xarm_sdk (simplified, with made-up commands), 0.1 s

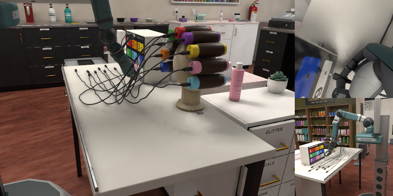R 621 60 46, 58 58 -58, 2 -72 -70, 1, tips 19 34 107, 19 55 110, 6 45 61. Camera 254 -1036 370, 34 87 -36, 93 -36 2
arm.set_servo_cartesian([621.0, 60.3, 45.9, -129.7, -25.0, -25.6])
arm.set_gripper_position(13)
arm.move_thumb(19.2, 33.6, 106.8)
arm.move_index(18.7, 54.6, 109.9)
arm.move_middle(6.4, 45.5, 60.9)

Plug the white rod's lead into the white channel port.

arm.set_servo_cartesian([621.5, 60.5, 46.7, -130.1, -24.9, -24.9])
arm.set_gripper_position(0)
arm.move_thumb(19.3, 44.9, 100.7)
arm.move_index(21.5, 39.6, 99.8)
arm.move_middle(6.4, 45.5, 61.3)
